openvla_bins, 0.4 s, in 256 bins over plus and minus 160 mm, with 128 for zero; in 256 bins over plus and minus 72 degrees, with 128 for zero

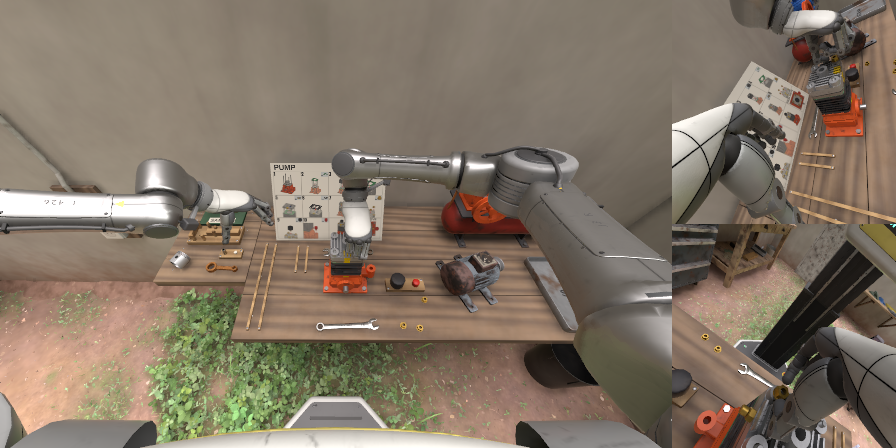R 66 71 682, 0 66 75, 3 75 -66, 10, tips 17 32 122, 18 70 124, 7 46 80, -11 44 71. L -233 17 650, 0 66 76, -79 47 -41, 104, tips 9 10 133, 25 -111 135, 7 -113 136, -11 -113 132. Base. Head 0 49. Camera 781, 0 -66 -75

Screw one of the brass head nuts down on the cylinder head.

127 128 128 128 130 130 7 129 132 128 129 124 128 128 128 128 128 128 128 128 128 128 128 128 128 254 128 128 128 128 128 128 128 128 128 128 128 128 128 128 128 128 128
